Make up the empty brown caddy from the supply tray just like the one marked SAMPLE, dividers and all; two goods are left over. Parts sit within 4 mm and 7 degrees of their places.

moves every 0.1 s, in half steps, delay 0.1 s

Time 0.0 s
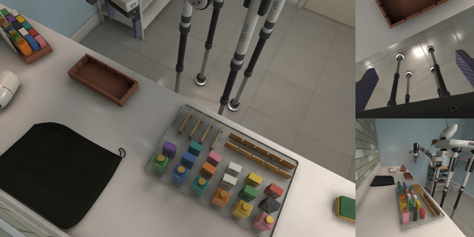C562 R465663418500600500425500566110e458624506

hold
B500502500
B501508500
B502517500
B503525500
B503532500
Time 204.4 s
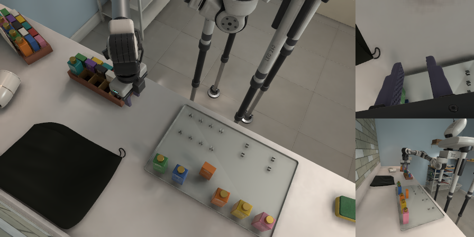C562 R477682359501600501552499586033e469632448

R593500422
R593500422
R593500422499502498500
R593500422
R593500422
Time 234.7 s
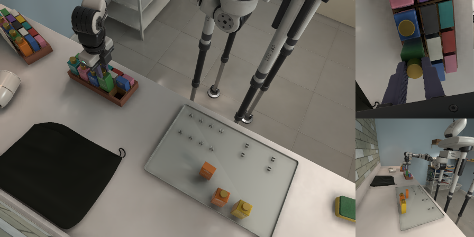C562 R446693393500600500550500587021e475643478

R502532499
R500526500
R500516500
R500508500
hold
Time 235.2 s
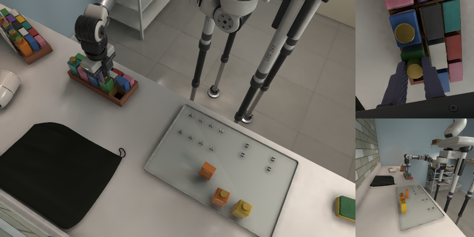C562 R446701393500600500550500587021e475646478

hold
hold
R500500500500500500512
hold
hold
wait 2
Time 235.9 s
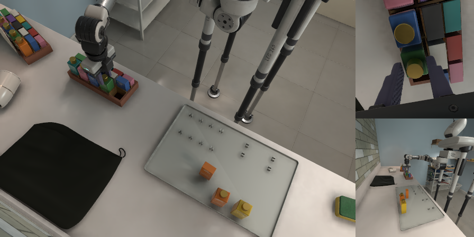C562 R446701393500600500550500587033e475647478

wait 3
R500486500
R500468500
R503436496
R509416491
R533420467
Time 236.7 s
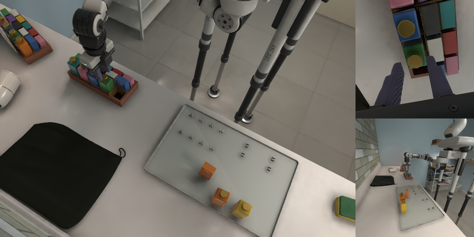C562 R446692392500600500550500587033e475643478

R560444442500498500500
R578472421
R583490414500496500500
R585498413
R585500413500496500500
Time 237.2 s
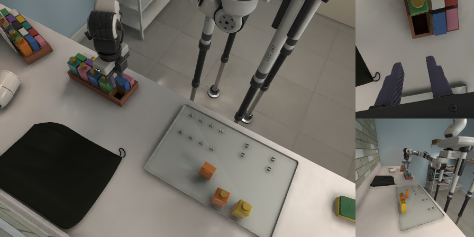C562 R462682376500600500548500588033e472635467

R588500413
R588500413499496498500
R587500412
R585500413
R585500413500498500500
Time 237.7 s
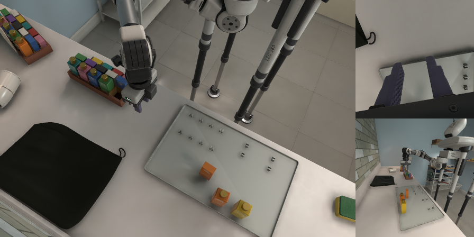C562 R485682354500600500546500589033e469631445

R586502414500496500500
R588500413
R587500412497496499500
R587500412
R586500414500496500500
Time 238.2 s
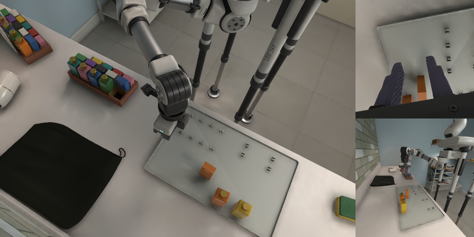C562 R507682332500600500543500590033e471628418

R586500414500496500500
R587500412
R585502413498496501500
R586502414
R586504414
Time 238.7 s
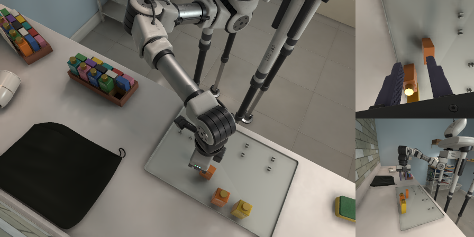C562 R529682310500600501540499591033e483628391

R582512419499498498500
R563540435499496498500
R541564458
R518562479
R505544493
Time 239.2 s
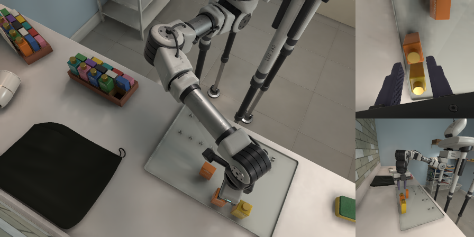C562 R545691294500600501539499592033e498633371

R500522500
hold
hold
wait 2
R499510498
R499520498500502500500
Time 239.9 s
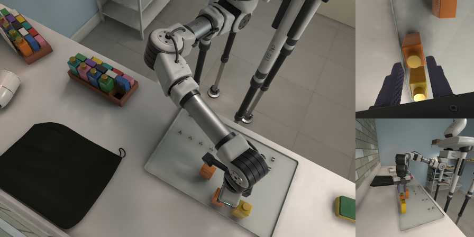C562 R546695294501600500539499592033e497636371

R500528500
R500528500
R500522500
R500514500
R501506502
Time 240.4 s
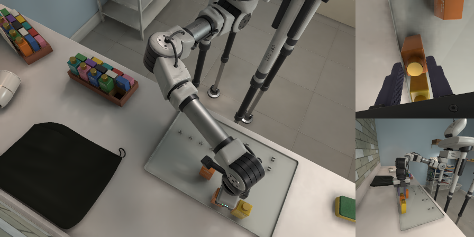C562 R545701294501600500540499592033e497638370

hold
hold
R499500498500500500467
hold
R500500500
